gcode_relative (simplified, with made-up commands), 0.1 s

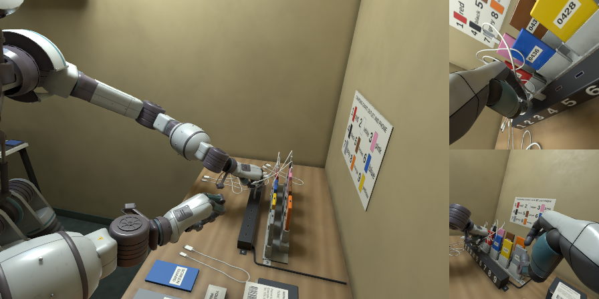R 643 -217 222, 50 51 -70, 76 14 64, 9, tips 24 38 134, 26 79 136, 9 54 93. L 851 143 73, 31 40 -86, -95 14 -28, 0, tips 17 -51 152, 25 -72 155, 9 -56 79. Base. Camera 611 -797 718, 9 89 -44, 100 -10 2

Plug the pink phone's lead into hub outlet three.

T1 G91 G1 X0.0 Y0.0 Z0.0 A0.0 B0.0 C0.0 S8.5
T2 G91 G1 X0.0 Y0.0 Z0.0 A-0.1 B-0.2 C0.3 S0.0
